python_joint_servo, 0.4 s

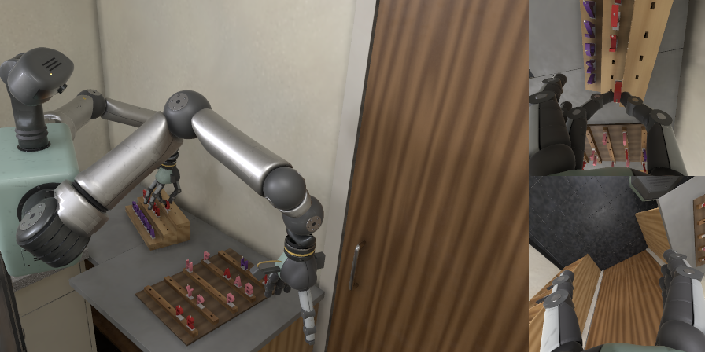R joints 128 -11 112 97 72 35 95, 500 -450 1298, 0 0 -100, 0 100 0, 126, tips 0 -75 145, 23 74 147, 0 74 147, -23 74 147. L joints 90 69 -111 81 -73 4 -70, 467 539 1024, -7 -1 -100, 99 15 -7, 5, tips 0 12 145, 23 -78 145, 0 -10 146, -23 -78 145. Torso joints 931. Base. Camera 101 -1130 2006, 38 81 -45, 92 -40 5
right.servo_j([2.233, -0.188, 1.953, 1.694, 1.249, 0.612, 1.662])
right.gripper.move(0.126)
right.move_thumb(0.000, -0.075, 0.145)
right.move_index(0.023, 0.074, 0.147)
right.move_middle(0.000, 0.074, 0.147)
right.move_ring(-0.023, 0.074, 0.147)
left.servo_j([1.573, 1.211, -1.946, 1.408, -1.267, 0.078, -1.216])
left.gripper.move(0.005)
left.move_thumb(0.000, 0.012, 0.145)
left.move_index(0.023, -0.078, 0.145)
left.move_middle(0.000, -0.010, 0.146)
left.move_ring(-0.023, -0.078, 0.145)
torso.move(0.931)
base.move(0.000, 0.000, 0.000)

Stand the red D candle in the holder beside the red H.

right.servo_j([2.231, -0.186, 1.954, 1.691, 1.248, 0.612, 1.662])
left.servo_j([1.519, 1.250, -1.965, 1.363, -1.200, 0.086, -1.315])
left.gripper.move(0.000)
left.move_thumb(0.000, 0.004, 0.141)
left.move_index(0.023, -0.077, 0.145)
left.move_middle(0.000, 0.003, 0.140)
